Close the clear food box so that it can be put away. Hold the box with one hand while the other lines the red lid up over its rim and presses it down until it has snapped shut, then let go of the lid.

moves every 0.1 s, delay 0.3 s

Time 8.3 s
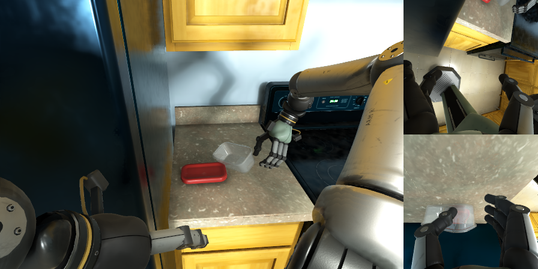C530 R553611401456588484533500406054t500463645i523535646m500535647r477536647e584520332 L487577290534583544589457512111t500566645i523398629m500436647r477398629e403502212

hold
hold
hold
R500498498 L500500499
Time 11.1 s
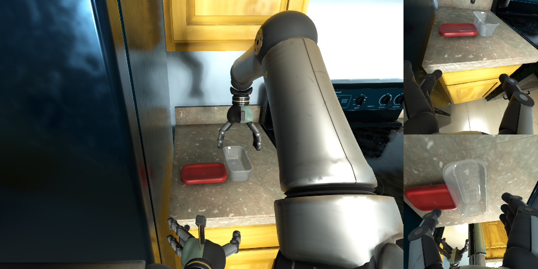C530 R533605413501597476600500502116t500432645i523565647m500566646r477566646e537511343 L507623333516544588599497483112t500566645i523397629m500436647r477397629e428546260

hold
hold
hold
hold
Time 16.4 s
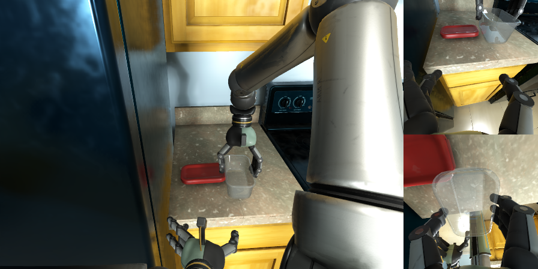C530 R529610381499597478600500497081t500446645i523543647m500545647r477548647e552497330 L506624335515542590599500484112t500566645i523397629m500436647r477397629e428549261

R475509478500505500500e504512509
R482509483500504500500
R487510487500503500500
R493511492
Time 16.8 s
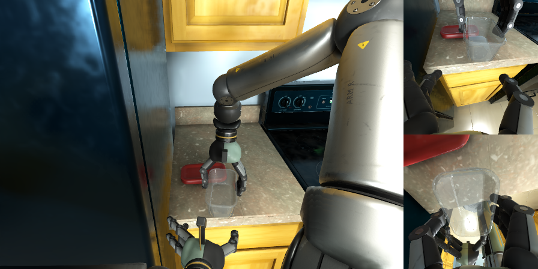C530 R515614367497598478599500487081t500446645i523543647m500545647r477548647e564503332 L506624335515542590599500484112t500566645i523397629m500436647r477397629e428549261

R497510495
R499506497
hold
hold
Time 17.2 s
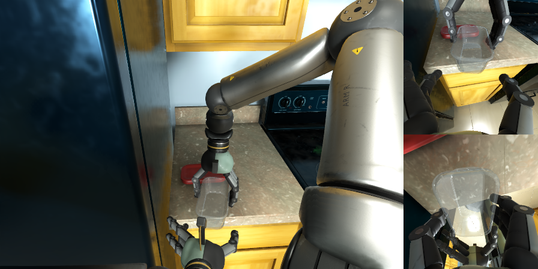C530 R510619363497598478599500483081t500446645i523543647m500545647r477548647e564507335 L506624335515542590599500484112t500566645i523397629m500436647r477397629e428549261

L500500505t500496500m500504500e500502499
L500500512500501500500t500492500m500507500e498505499
L501500518t500489500m500510500e499510501
L502501521t500490500m500511500e501514502
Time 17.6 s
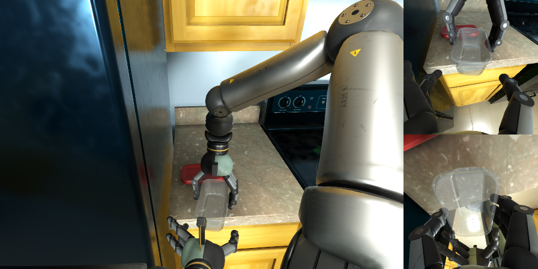C530 R510620363496598478599500483081t500446645i523543647m500545647r477548647e563507336 L506624335515542590599500484112t500566645i523397629m500437647r477397629e428549261

L503500519t500492500m500511500e501515501
L503500514t500494500m500512500e502512502
L501499506t500494500m500512500e501506502
L500499500t500493500m500505500
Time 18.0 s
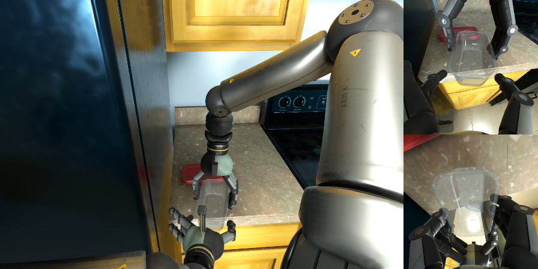C530 R510620363496598478599500483081t500446645i523543647m500545647r477548647e563507336 L507625343515542589599500483090t500555645i523397629m500448646r477397629e428553261

Lt500492500m500501500
Lt500501500i500501501m500505500r500501501
L500499499t500496501i500504504m500515499r500504504
Lt500491500i500506505m500524496r500506505
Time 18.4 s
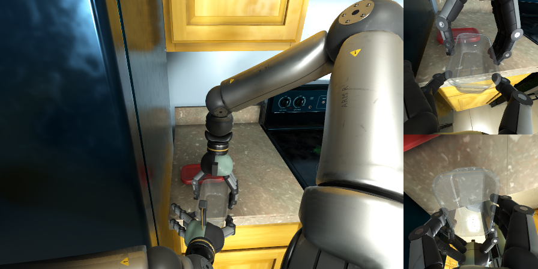C530 R510620363496598478599500483081t500446645i523543647m500545647r477548647e564507336 L508625346515542589599500483076t500550645i523397629m500457647r477397629e428556261

Lt500488500i500506505m500523496r500506505
Lt500483499i500506505m500525495r500506505
Li500506505r500506505
R500499498500501500500 Li500507505r500507505
Li500506504r500506504
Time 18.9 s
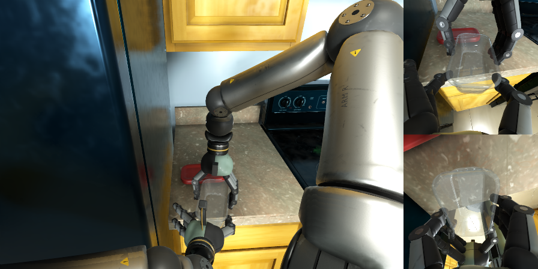C530 R510620363496597478599500484081t500446645i523543647m500545647r477548647e564507336 L507625346515542589599500483073t500550645i523403633m500460646r477403633e428556261

hold
Rt500512500i500493499m500494500r500491500 Li500505503r500505503
R499500499t500504500i500497500m500498500r500497500
Rt500499500i500501500m500501500r500501500 Lt500485499i500505503r500505503
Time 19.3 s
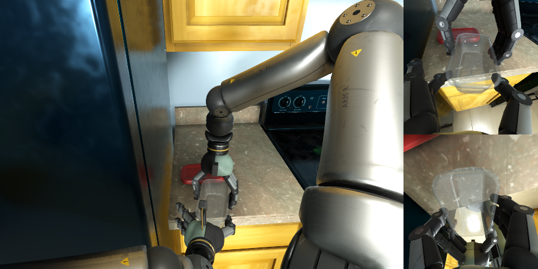C530 R510620363496598478599500483081t500446645i523543647m500545647r477548647e564507335 L508625346515542589599500483072t500549645i523410639m500459646r477410639e428556261

hold
R500499499t500499500i500501500
R500498499t500499500m500501500r500501500
R500496498t500497500i500503500m500503500r500503500
